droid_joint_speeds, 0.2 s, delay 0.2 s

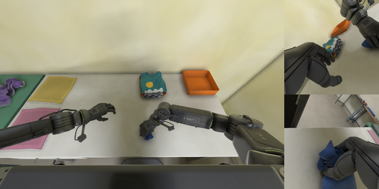R joints 41 37 -82 110 -102 60 121, 292 -27 795, -1 0 -100, -52 86 0, 15, tips 12 21 104, 18 49 106, 3 49 106, -11 43 102, -23 44 92. L joints 26 82 -66 138 23 -16 36, 353 164 919, 21 -27 -94, -60 72 -34, 36, tips 13 -15 104, 18 -63 105, 3 -64 105, -11 -64 102, -23 -65 92. Torso joints 763. Base. Head 0 54. Camera 125 1 1423, 58 0 -81, 0 -100 0

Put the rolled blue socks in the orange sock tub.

[0.08, 0.08, 0.11, 0.21, 0.06, 0.10, 0.23, 1.00, 0.000, 0.000, 0.000, 0.000, 0.000, 0.000, 0.000, 0.000, 0.000, 0.000, 0.000, 0.000, 0.000, 0.000, 0.000, 0.00, 0.00, 0.00, 0.00, -0.01, 0.00, 0.01, 0.56, 0.000, 0.000, 0.000, 0.000, 0.000, 0.000, 0.000, 0.000, 0.000, 0.000, 0.000, 0.000, 0.000, 0.000, 0.000, 0.000, 0.000, 0.000, 0.00, 0.00, 0.00]
